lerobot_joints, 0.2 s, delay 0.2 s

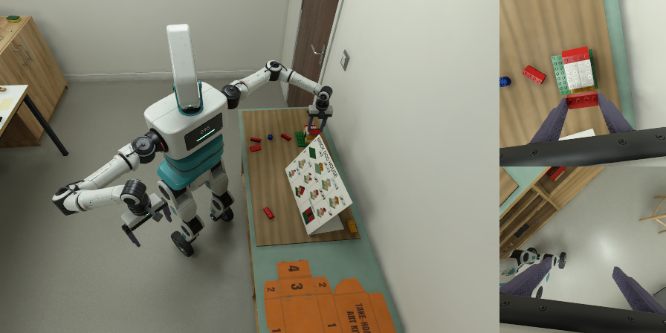R joints 68 88 -39 122 -74 115 -143, 303 -402 333, 0 0 -100, 0 -100 0, 128. L joints 78 94 -88 77 -87 81 118, 327 656 147, 0 0 -100, 72 70 -1, 62. Torso joints 389. Base. Camera 876 -525 1336, -41 47 -78, 72 69 3
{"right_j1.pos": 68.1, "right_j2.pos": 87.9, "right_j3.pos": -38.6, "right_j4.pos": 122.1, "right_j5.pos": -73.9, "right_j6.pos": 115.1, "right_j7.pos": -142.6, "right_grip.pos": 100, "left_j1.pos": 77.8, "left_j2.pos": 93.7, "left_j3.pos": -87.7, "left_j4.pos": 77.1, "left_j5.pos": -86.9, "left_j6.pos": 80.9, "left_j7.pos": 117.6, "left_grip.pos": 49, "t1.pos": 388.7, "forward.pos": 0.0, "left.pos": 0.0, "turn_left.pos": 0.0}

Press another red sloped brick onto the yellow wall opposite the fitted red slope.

{"right_j1.pos": 68.1, "right_j2.pos": 87.9, "right_j3.pos": -38.6, "right_j4.pos": 122.1, "right_j5.pos": -74.0, "right_j6.pos": 115.1, "right_j7.pos": -142.6, "right_grip.pos": 100, "left_j1.pos": 73.0, "left_j2.pos": 91.9, "left_j3.pos": -91.6, "left_j4.pos": 75.3, "left_j5.pos": -84.7, "left_j6.pos": 72.2, "left_j7.pos": 119.2, "left_grip.pos": 41, "t1.pos": 388.7, "forward.pos": 0.0, "left.pos": 0.0, "turn_left.pos": 0.0}
